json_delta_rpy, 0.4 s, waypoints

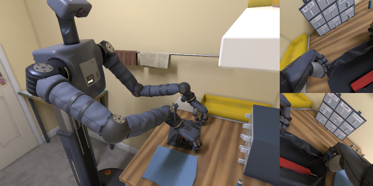R 607 15 150, 7 6 -100, 99 -10 7, 0, tips 17 48 118, 21 60 123, 4 60 123, -12 62 122, -27 64 109. L 639 211 152, -3 -10 -99, -99 10 2, 0, tips 17 -49 120, 19 -61 125, 4 -56 124, -12 -54 122, -27 -56 109. Base. Camera 608 -654 768, -32 84 -44, 95 31 -8

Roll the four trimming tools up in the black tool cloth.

{"right": {"position": {"x": 2.4, "y": -0.1, "z": 0.5}, "rotation": {"roll": -0.2, "pitch": -0.7, "yaw": -0.2}, "thumb": {"thumb_x": -1.1, "thumb_y": -4.8, "thumb_z": 2.9}, "index": {"index_x": 0.1, "index_y": -4.0, "index_z": 0.1}, "middle": {"middle_x": -0.1, "middle_y": -0.7, "middle_z": 0.9}, "ring": {"ring_x": 0.0, "ring_y": -4.2, "ring_z": 0.0}, "little": {"little_x": 0.0, "little_y": -4.3, "little_z": 0.0}}, "left": {"position": {"x": 0.2, "y": -0.1, "z": -0.2}, "thumb": {"thumb_x": 2.8, "thumb_y": -19.2, "thumb_z": -10.7}, "index": {"index_x": 0.6, "index_y": 19.6, "index_z": -7.6}, "middle": {"middle_x": 0.7, "middle_y": 6.4, "middle_z": -3.3}, "ring": {"ring_x": 0.0, "ring_y": -0.6, "ring_z": 0.0}, "little": {"little_x": 0.1, "little_y": -0.5, "little_z": 0.0}}}
